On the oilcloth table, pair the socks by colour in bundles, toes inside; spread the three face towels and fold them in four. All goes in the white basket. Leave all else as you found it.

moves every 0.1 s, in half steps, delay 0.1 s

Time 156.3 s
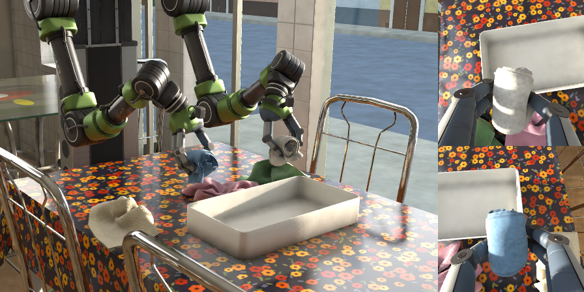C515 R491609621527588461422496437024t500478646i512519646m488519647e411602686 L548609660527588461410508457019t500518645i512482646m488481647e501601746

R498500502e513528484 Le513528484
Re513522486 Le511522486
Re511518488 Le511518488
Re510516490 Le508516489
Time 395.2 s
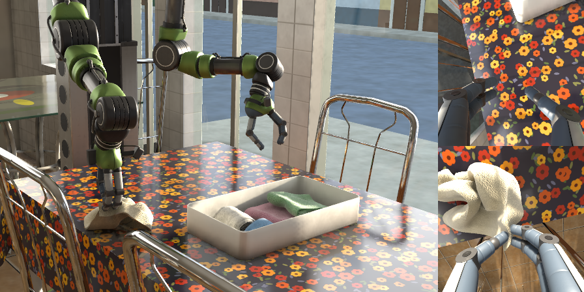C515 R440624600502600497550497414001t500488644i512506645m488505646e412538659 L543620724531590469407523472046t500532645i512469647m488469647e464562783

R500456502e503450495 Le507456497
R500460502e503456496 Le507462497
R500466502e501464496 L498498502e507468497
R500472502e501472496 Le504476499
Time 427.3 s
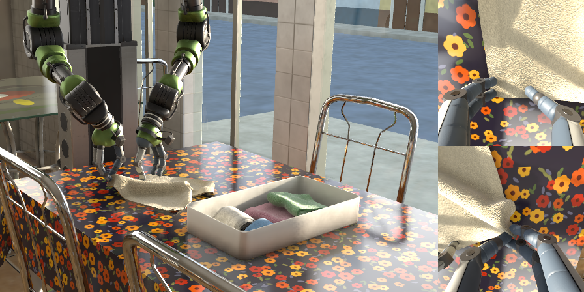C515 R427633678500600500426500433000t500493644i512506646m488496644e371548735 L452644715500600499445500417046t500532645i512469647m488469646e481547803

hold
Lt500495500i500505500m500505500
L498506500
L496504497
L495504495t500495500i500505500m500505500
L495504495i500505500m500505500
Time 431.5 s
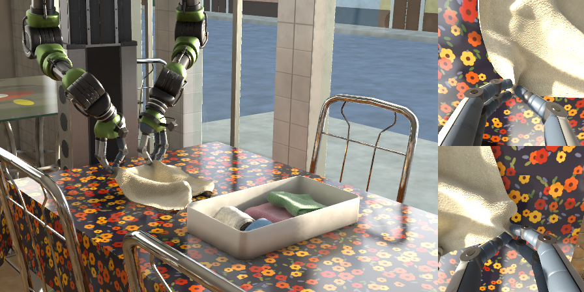C515 R430626677500600499426500432000t500493644i512506646m488496644e371548734 L455630711499600500437500422001t500514644i512495644m488496647e478547805

R537446481 L549442470500512500500
R537446479500504500500 L552442468500512498500
R539446480500504500500 L554444468500510498500
R539446480500506500500 L554444468500510498500
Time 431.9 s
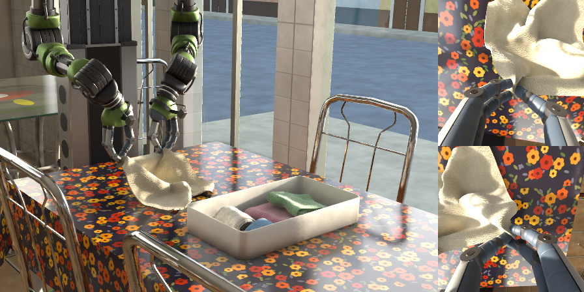C515 R436617673500600499424500435000t500493644i512506646m488496644e372549731 L464620706499600500431499427001t500514644i512495644m488496647e473547803

R541446478 L552444468500510500500
R541448480500504500500 L551444470500510500500
R541448478 L551444470500510500500
R541448478500504500500 L554444468500508500500
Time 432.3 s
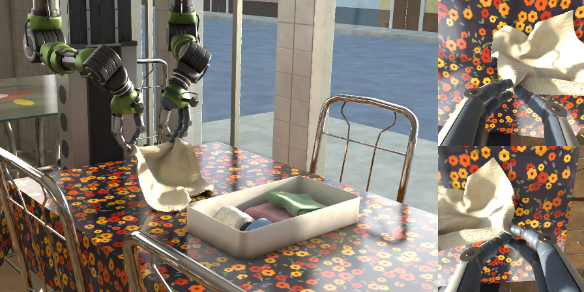C515 R443608670500600499422499437000t500493644i512506646m488496644e375550726 L473610700499600500427499432001t500514644i512495644m488496647e471549797

R544448477500504498500 L554446466500508498500
R546450477 L554446466500508498500
R546450477500504498500 L554448466500508498500
R546450475 L554450466500508500500
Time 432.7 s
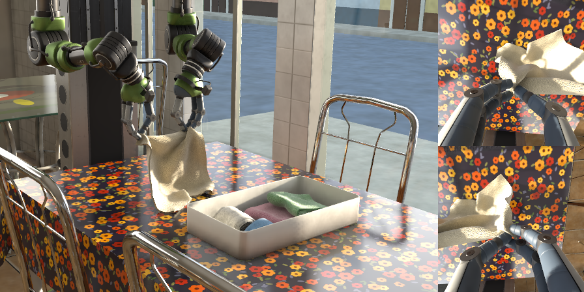C515 R451599665500600499421500439000t500493644i512506646m488496644e380551719 L483600694500600500424500435001t500514644i512495644m488496647e471550788

R547452473500504500500 L556452465500508500500
R549454471 L557452463
R549456471 L557454461500506498500
R549456470500502500500 L557458461500506498500
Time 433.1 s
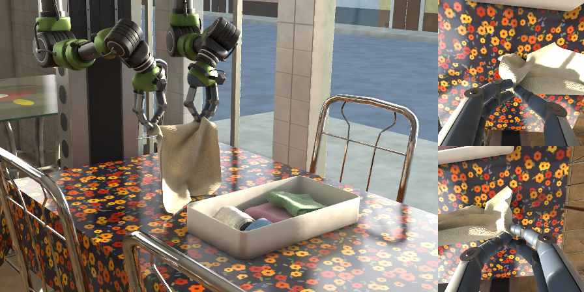C515 R459591660500600499420500440000t500493644i512506646m488496644e386551712 L493592687499600500421500439001t500514644i512495644m488496647e475551777

R550460468498504498500 L558460459498506498500
R551460464496504497500 L556460457496504497500
R551462464495504497500 L557462455495504497500
R553464462495502497500 L557464455495504497500
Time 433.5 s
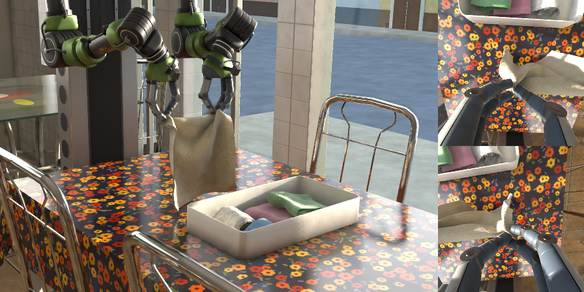C515 R469583653501600499419500442000t500493644i512506646m488496644e396549702 L504584679501600499419500441001t500514644i512495644m488496647e481549763

R551468464495502495500 L554468458495504497500
R546472467495502495500 L549472461495504495500
R534476472495502497500 L537478469
R525482479 L527484477496502497500
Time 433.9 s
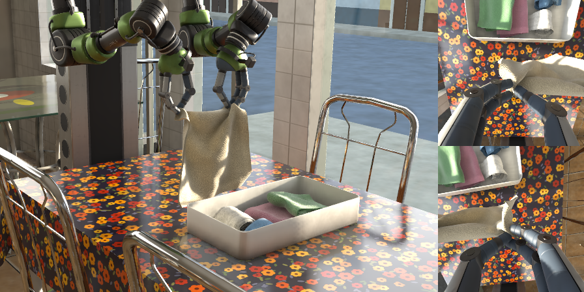C515 R477578648503600496418500443000t500493644i512506646m488496644e402547698 L513579672502600496418500443001t500514644i512495644m488496647e486548757

R513488488496500497500 L515490487
R505494495498500498500
hold
hold
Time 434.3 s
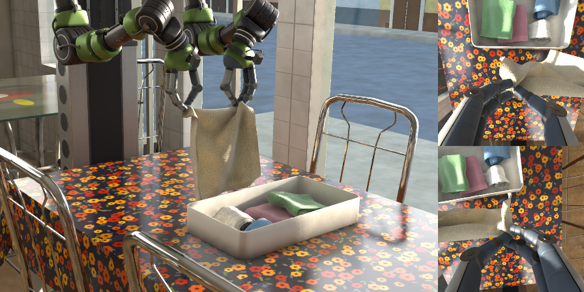C515 R481576644504600494418500443000t500493644i512506646m488496644e404546695 L517577668503600495417500444001t500514644i512495644m488496647e488546753

hold
hold
L498498502
R498498502
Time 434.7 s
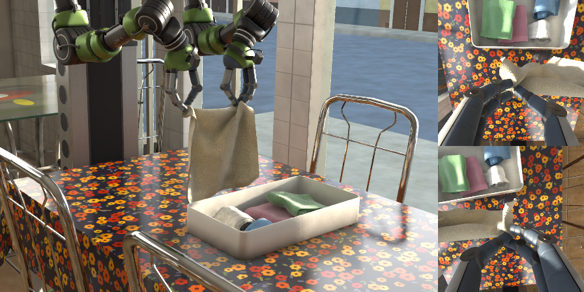C515 R481576644504600494418500443000t500493644i512506646m488496644e404546695 L517577668503600495417500444001t500514644i512495644m488496647e488546753

hold
hold
hold
hold
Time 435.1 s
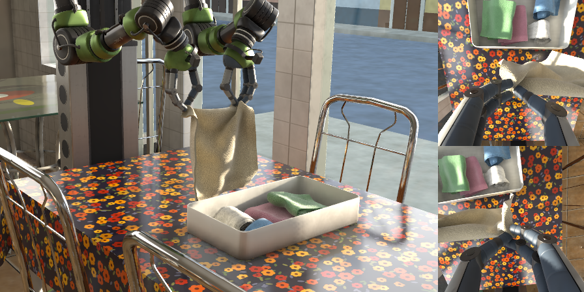C515 R481576644504600494418500443000t500493644i512506646m488496644e404546695 L517577668503600495417500444001t500514644i512495644m488496647e488546753

hold
hold
hold
hold
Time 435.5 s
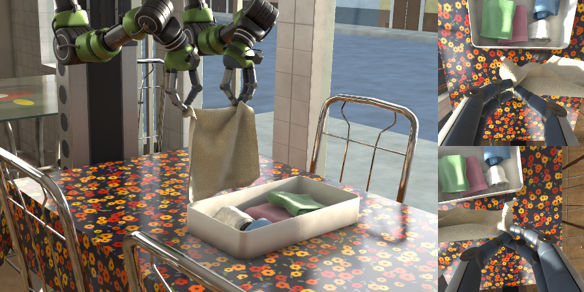C515 R481576644504600494418500443000t500493644i512506646m488496644e404546695 L517577668503600495417500444001t500514644i512495644m488496647e488546753

hold
hold
hold
hold
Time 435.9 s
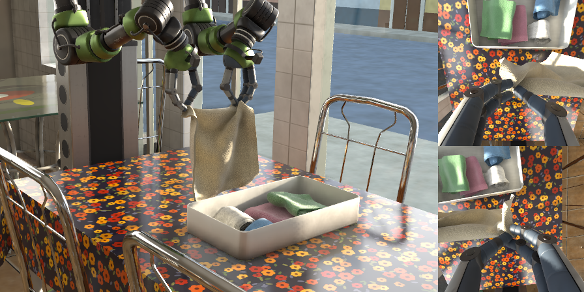C515 R481576644504600494418500443000t500493644i512506646m488496644e404546695 L517577668503600495417500444001t500514644i512495644m488496647e488546753

hold
hold
R494508507502500502500 L494508509502500500500
R489522514504500503500 L489518514504500503500
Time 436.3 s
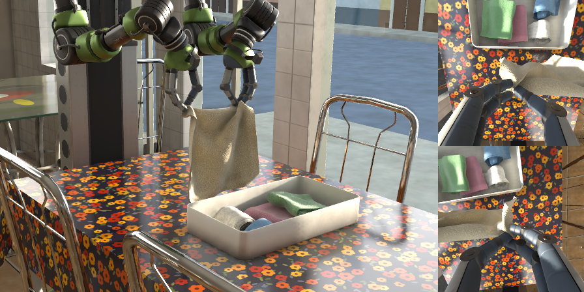C515 R481576644504600494418500443000t500493644i512506646m488496644e404546695 L517577668503600495417500444001t500514644i512495644m488496647e488546753

R481538523507502506500 L482534525505500503500
R475550530509502506500 L477544532507500506500
R474556535507502506500 L474552537
R471558539505500503500 L471554539504500503500
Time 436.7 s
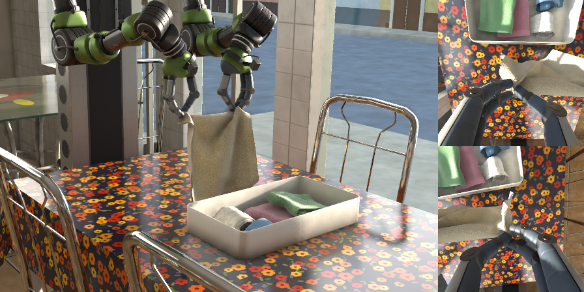C515 R478583648501600498417500444000t500493644i512506646m488496644e401547698 L514583673501600498417500444001t500514644i512495644m488496647e486548758

R473558539 L471554541
R471556541 L473554541
R473556543 L473554541
R473554543 L473556543
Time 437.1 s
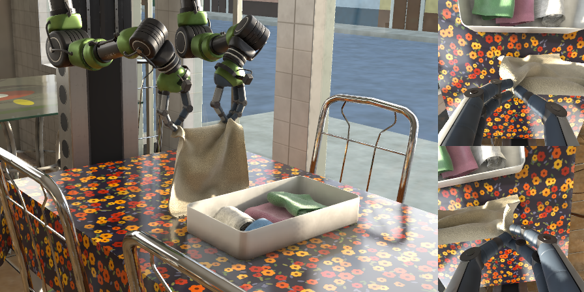C515 R474592654500600500417500444000t500493644i512506646m488496644e397549703 L510592678500600499417500444001t500514644i512495644m488496647e482549763

R473554543 L473556543
R473554543 L472556545
R473554543 L472554545
R473554543 L472554545
